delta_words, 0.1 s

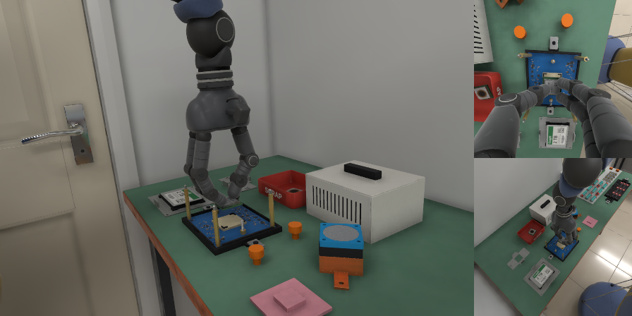R -37 203 557, 0 100 -1, -88 0 -48, 10, tips 0 -16 177, 15 17 179, -15 17 179. Camera 277, -2 25 97, 100 8 0

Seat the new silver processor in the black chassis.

R left 1 down 21 away 3 tipaway 1 close 10t500515493i500487495m500487495
